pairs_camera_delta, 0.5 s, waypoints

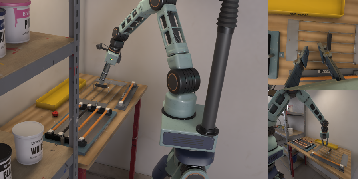R -175 -58 1877, -38 81 45, 0 -49 87, 33. Base. Camera 795, 7 -92 -39

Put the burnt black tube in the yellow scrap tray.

position x=-33 y=+68 z=-166 rotation rx=+12.2 ry=-27.2 rz=-15.0
